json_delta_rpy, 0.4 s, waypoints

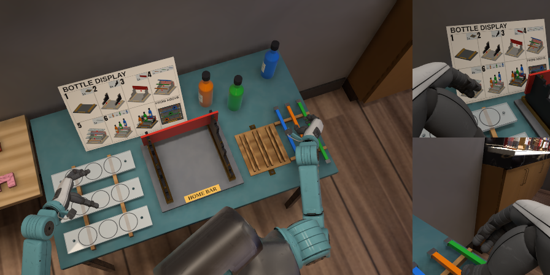R 464 -515 142, 60 3 -80, 22 -97 13, 30, tips 15 25 124, 22 69 125, 4 69 125. L 474 264 241, 0 -64 -77, -100 1 0, 96, tips 15 12 123, 21 -106 124, 4 -106 125. Base. Camera 32 51 1493, 35 -15 -93, -37 -93 1

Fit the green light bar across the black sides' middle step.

{"right": {"position": {"x": -24.1, "y": -69.7, "z": -68.8}, "rotation": {"roll": -1.7, "pitch": -0.1, "yaw": -14.8}, "thumb": {"thumb_x": 0.0, "thumb_y": 2.0, "thumb_z": 0.0}, "index": {"index_x": 0.0, "index_y": -0.1, "index_z": 0.0}, "middle": {"middle_x": 0.0, "middle_y": 0.0, "middle_z": -0.1}}, "left": {"position": {"x": 0.1, "y": 0.0, "z": -0.1}, "thumb": {"thumb_x": -0.1, "thumb_y": -0.1, "thumb_z": 0.0}, "index": {"index_x": 0.0, "index_y": 0.1, "index_z": 0.0}, "middle": {"middle_x": 0.0, "middle_y": 0.1, "middle_z": 0.0}}}
